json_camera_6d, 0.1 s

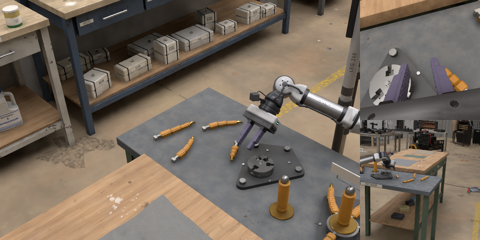R 211 75 1481, -57 82 -7, -66 -41 63, 34. Base. Camera 1875, -6 -81 -58
{"arm": {"position": [0.211, 0.075, 1.481], "rotation": [-0.492, -0.402, -0.772, -0.660, -0.407, 0.632], "gripper": 0.034}, "base": [0.000, 0.000, 0.000]}

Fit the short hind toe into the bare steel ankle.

{"arm": {"position": [0.203, 0.061, 1.510], "rotation": [-0.378, -0.370, -0.849, -0.816, -0.299, 0.494], "gripper": 0.034}, "base": [0.000, 0.000, 0.000]}
